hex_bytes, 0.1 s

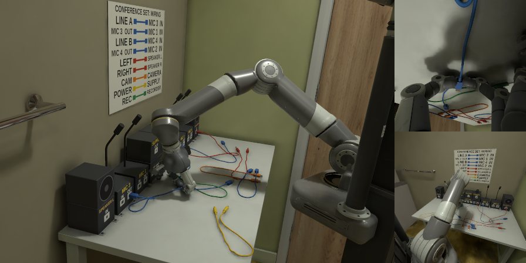R -13 563 1080, 25 94 23, -61 -3 79, 10, tips 0 -19 157, 30 119 162, 0 15 160, -30 106 171. Camera 574, 2 30 95, 100 -7 0

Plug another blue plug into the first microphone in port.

8027FF7FB800800800FFF8008008008007ED80E8008008008007F3807
